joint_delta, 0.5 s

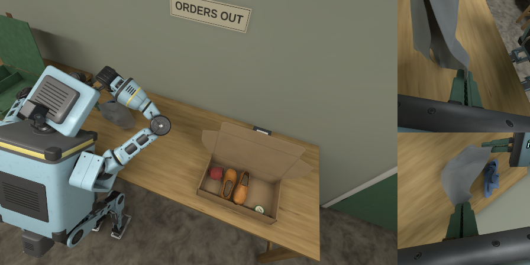R joints 143 41 -61 111 106 -102 -80, 446 -147 340, 33 27 -91, 34 86 38, 2. L joints 117 32 -69 97 125 -79 -50, 459 22 182, -35 -64 -68, -89 46 3, 2. Torso joints 319. Base. Camera -200 -740 1071, 60 11 -79, 26 -96 6

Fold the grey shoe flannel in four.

R499532492494539521626499 L555514494530465495582498 B500500500
